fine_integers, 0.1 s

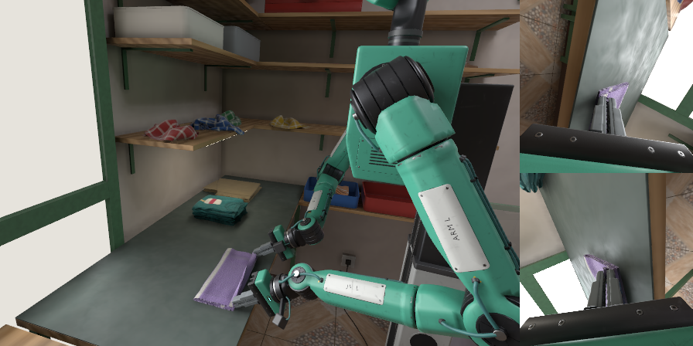R 405 -15 826, 83 17 -53, -54 0 -84, 4. L 363 237 826, 84 6 -54, 52 17 84, 3. Base. Camera 96 839 1387, 34 -90 -28, -93 -36 5
40540,-1467,82647,-16377,14979,-7273,362,36291,23747,82564,14383,17620,8558,268,0,0,0

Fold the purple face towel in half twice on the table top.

41131,-1611,83946,-16769,15519,-6900,394,36923,24104,84063,14703,18070,8112,345,0,3,3
